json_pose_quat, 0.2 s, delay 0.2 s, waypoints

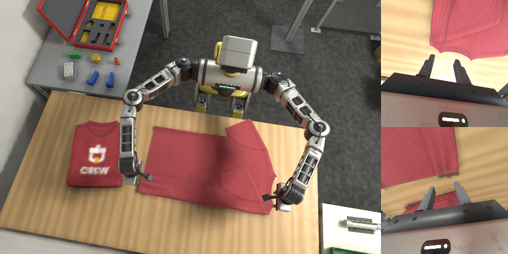R 568 -350 932, 1 0 -100, 100 -1 1, 46. L 567 292 933, 0 0 -100, -100 0 0, 47. Base. Camera 741 -79 2104, -36 -5 -93, -17 99 1
{"right": {"position": [0.568, -0.350, 0.932], "rotation": [0.002, 0.709, 0.705, 0.003], "gripper": 0.046}, "left": {"position": [0.567, 0.292, 0.933], "rotation": [0.001, -0.708, 0.706, -0.001], "gripper": 0.047}, "base": [0.000, 0.000, 0.000]}

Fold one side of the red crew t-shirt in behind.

{"right": {"rotation": [0.002, 0.706, 0.708, 0.001], "gripper": 0.047}, "left": {"position": [0.568, 0.293, 0.932], "rotation": [0.001, -0.708, 0.706, -0.002]}, "base": [-0.015, 0.000, 0.000]}
